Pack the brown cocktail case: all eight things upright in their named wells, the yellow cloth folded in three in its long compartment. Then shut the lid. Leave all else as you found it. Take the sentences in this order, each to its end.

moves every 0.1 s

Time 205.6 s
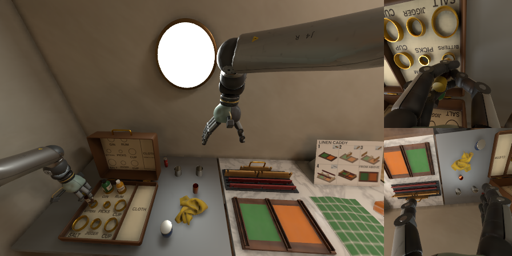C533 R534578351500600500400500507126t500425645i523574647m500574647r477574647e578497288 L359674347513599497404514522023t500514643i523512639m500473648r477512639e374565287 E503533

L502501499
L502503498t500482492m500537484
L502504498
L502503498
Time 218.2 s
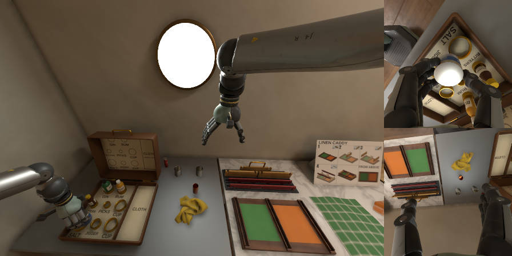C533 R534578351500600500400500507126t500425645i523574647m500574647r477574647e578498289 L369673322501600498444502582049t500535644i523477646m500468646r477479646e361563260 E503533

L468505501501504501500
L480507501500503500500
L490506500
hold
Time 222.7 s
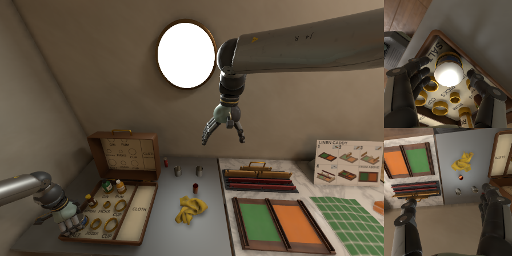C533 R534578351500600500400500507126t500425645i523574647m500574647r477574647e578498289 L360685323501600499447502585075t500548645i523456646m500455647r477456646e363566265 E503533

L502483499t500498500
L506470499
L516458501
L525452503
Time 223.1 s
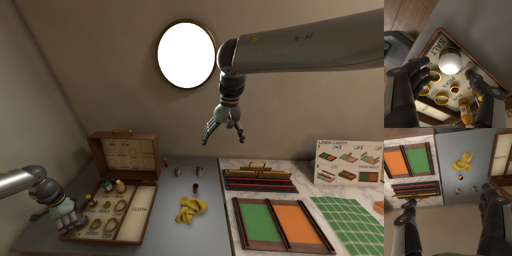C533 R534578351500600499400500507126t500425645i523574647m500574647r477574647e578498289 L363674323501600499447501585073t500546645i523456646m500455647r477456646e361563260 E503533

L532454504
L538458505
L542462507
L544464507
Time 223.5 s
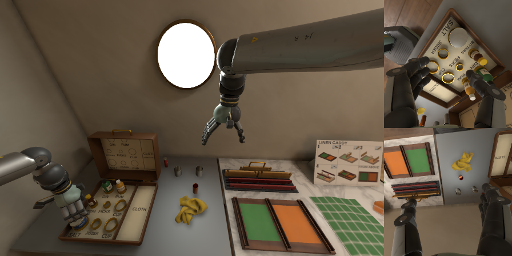C533 R534578352500600499400500507126t500425645i523574647m500574647r477574647e578498289 L378655326500600499447501585073t500546645i523456646m500455647r477456646e360560259 E503533

L545465507
L546465507e508486522
L547466507e510478526
L547465507e512473527
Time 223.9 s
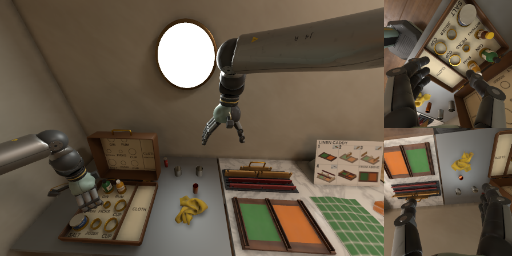C533 R534578351500600499400500507126t500425645i523574647m500574647r477574647e578498289 L397641330500600499447501585073t500546645i523456646m500455647r477456646e363554267 E503533

L545466506e515472528
L545466506e517470527
L545467506e521466527
L546466506e525460525
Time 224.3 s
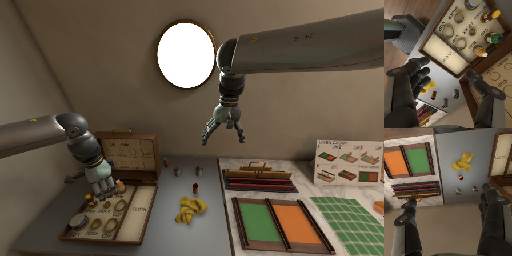C533 R534579351500600499400500507126t500425645i523574647m500574647r477574647e577498289 L414628332500600499446501584073t500546645i523456646m500455647r477456646e370541278 E503533

L546465507e529455523
L546465507e531459521
L546465506e534461518
L545466506e534466516
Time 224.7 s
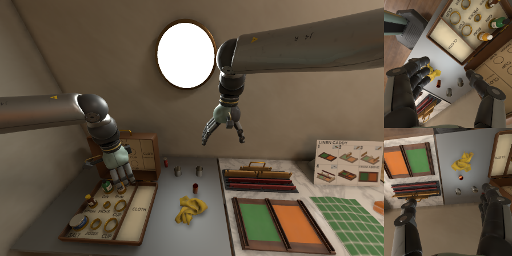C533 R534578351500600499400500507126t500425645i523574647m500574647r477574647e577498289 L435612336500600499446501584073t500546645i523456646m500455647r477456646e383523287 E503533

L545466507e535471516
L545466507e539469513
L545466507e540469510
L544466506e539475509
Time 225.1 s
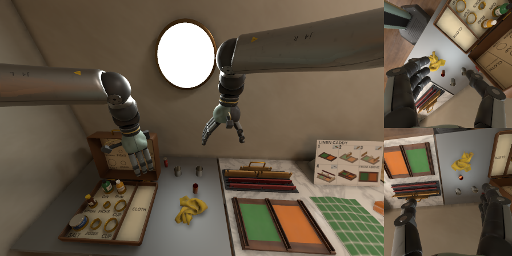C533 R534579351500600499400500507126t500425645i523574647m500574647r477574647e577498289 L455597340500600499446501584073t500546645i523456646m500455647r477456646e399509292 E503533

L541469505500501500500e537479507
L536473505e537478502
L527479504e529483500
L517486502
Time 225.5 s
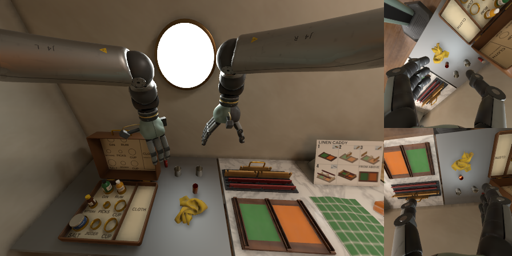C533 R534579351500600500400500507126t500425645i523574647m500574647r477574647e577498289 L469586342500600499447501585073t500546645i523456646m500455647r477456646e413500292 E503533

L508493500
hold
L499500499
hold
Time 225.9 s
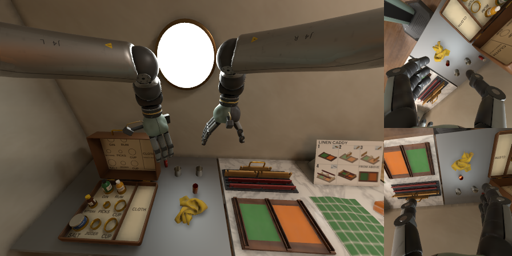C533 R534578351500600500400500507126t500425645i523574647m500574647r477574647e577498289 L472584343500600499447501585073t500546645i523456646m500455647r477456646e416499293 E503533

hold
hold
B502505505
B506515516
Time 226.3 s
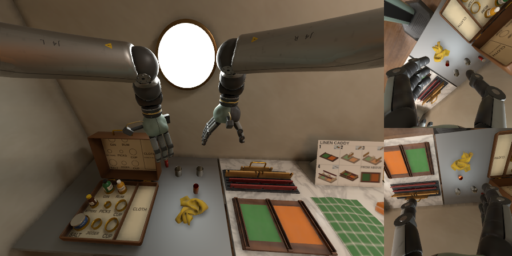C533 R533578351500600500400500507126t500425645i523574647m500574647r477574647e577498288 L471584343500600499447500585073t500546645i523456646m500455647r477456646e415500293 E503533

B512527529
B516539541
B520549551
B522555558
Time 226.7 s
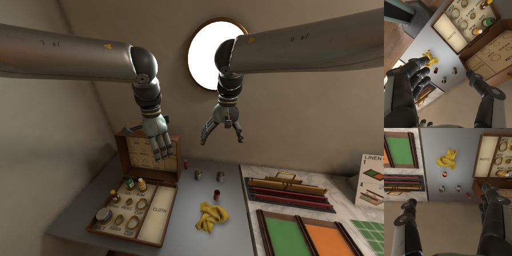C533 R533579352500600499400500507126t500425645i523574647m500574647r477574647e579498286 L470585343500600499447501585073t500546645i523456646m500455647r477456646e418500293 E503533

B523558562
L502497495501500500500 B522559562
L504497494 B521556559
B519550554
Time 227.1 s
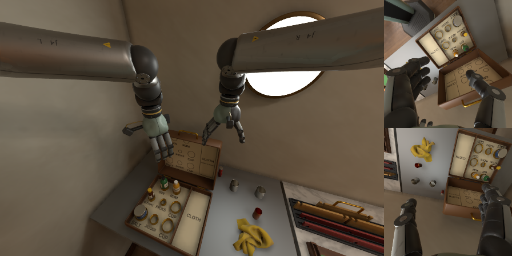C533 R534578351500600499400500507126t500425645i523574647m500574647r477574647e582497284 L472584342500600500447500585073t500546645i523456646m500455647r477456646e420499292 E503533

B517542546
B513532535
B509521522
B504509510
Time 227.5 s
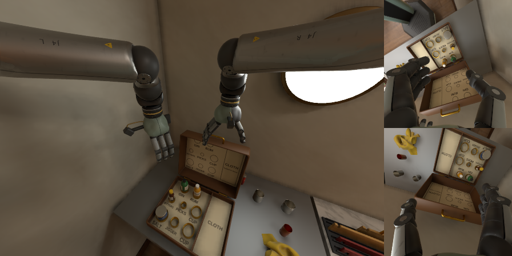C533 R535578351501600499400501507126t500425645i523574647m500574647r477574647e581497287 L473585342501600500447501585073t500546645i523456646m500455647r477456646e419499292 E503533

hold
hold
hold
hold
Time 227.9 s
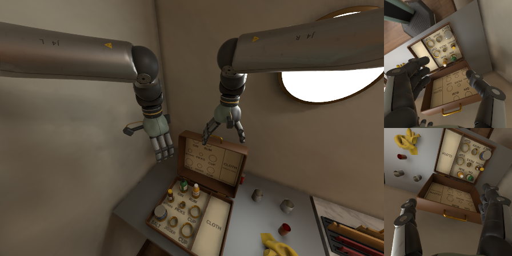C533 R534578351500600500400500507126t500425645i523574647m500574647r477574647e576498289 L471584343500600500447500585073t500546645i523456646m500455647r477456646e414499293 E503533

hold
hold
hold
hold
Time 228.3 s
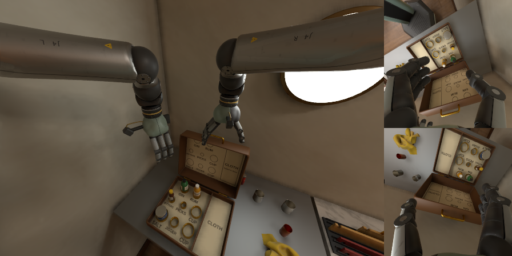C533 R534578351500600499400500507126t500425645i523574647m500574647r477574647e578498288 L472585343500600500447500585073t500546645i523456646m500455647r477456646e416500292 E503533

hold
E494508
R500500499 L500500499 E479529
E463552
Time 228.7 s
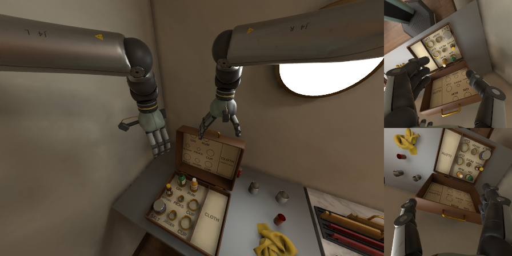C536 R528577353500600500400500502126t500425645i523574647m500574647r477574647e574496292 L466583342500600500443500582073t500546645i523456646m500455647r477456646e412498289 E501536

E455562
E464550
hold
hold
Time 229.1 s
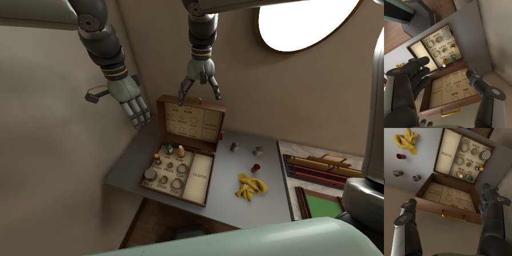C548 R510573357500600500401500488126t500425645i523574647m500574647r477574647e565492304 L451579337500600500432500573073t500546645i523456646m500455647r477456646e405494277 E492548

hold
hold
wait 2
R510507496501496500500
R520516494502492500500t500504500i500496500m500496500r500496500
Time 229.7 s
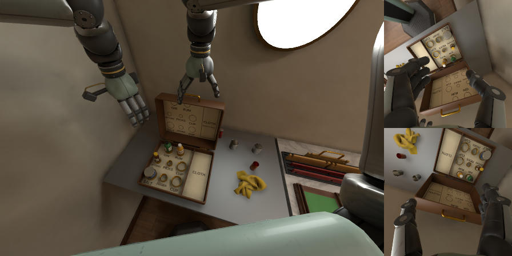C548 R511574357500600500401500485126t500425645i523574647m500574647r477574647e566493304 L450579337500600500431500573073t500546645i523456646m500455647r477456646e405494277 E492548

R527522493503489501500t500507500i500493500m500493500r500493500
R530524493503488501500t500510500i500490500m500490500r500490500
R530525492503488501500t500510500i500490500m500490500r500490500
R530525492503488501500t500509500i500489500m500489500r500489500
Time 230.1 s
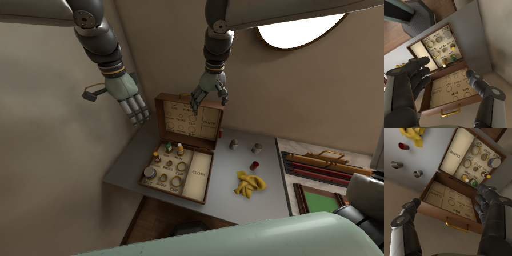C548 R522585354499600504405500469110t500434646i523563647m500563647r477563647e580496304 L450579337500600500431500573073t500546645i523456646m500455647r477456646e404494277 E492548

R529525492503487502500t500507499i500489499m500489499r500489499e536517501
R529525492503487502500t500506499i500489499m500489499r500489499e537521501
R529526492503488501500t500506500i500490500m500490500r500490500e538526502
R530526493503488501500t500507499i500490500m500490500r500490500e536526499
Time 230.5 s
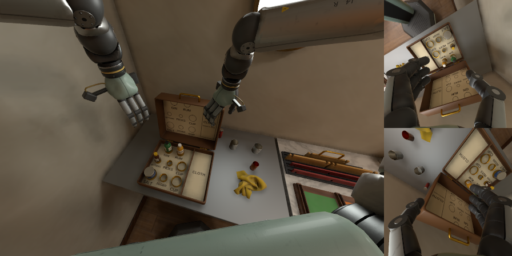C548 R535596351495600508413500451090t500442645i523550646m500550646r477550646e597504304 L450579337500600500431500573073t500546645i523456646m500455647r477456646e404494277 E492548

R530525493503488502500t500508499i500489500m500489500r500489500e535526496
R530525493503487502500t500509500i500488500m500488500r500488500e536529494
R530526494503487502500t500510500i500488500m500488500r500488500e532529493
R528527497503487502500t500510500i500490500m500490500r500490500e530531492
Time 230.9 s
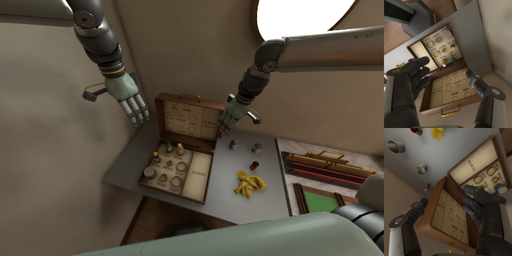C548 R548608349490599511424500435068t500451645i523537646m500537646r477537646e613516301 L450579337500600500431500573073t500546645i523456646m500455647r477456646e404494277 E492548

R525527505503487502500t500510500i500495500m500495500r500495500e524532495
R522527512503487502500t500510500i500497500m500497500r500497500e518532498
R519527519502487502500t500510500i500498500m500498500r500498500e511529502
R516526523502487502500t500503500i500498500m500498500r500498500
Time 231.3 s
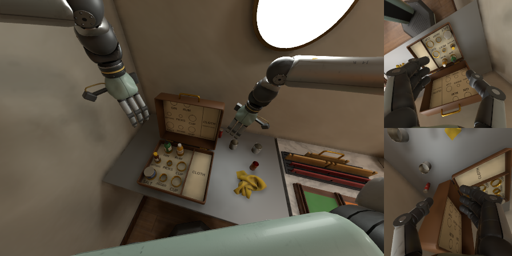C548 R557620354484598512438500421051t500462645i523531646m500531646r477531646e622530299 L450579337500600500431500573073t500546645i523456646m500455647r477456646e404494277 E492548

R514525525502487502500t500512498i500492499m500492499r500492499
R513525525503488503500t500502500i500499500m500499500r500499500
R513525524503488503500t500502500e497519509
R514525524502488503500t500500501e495520511
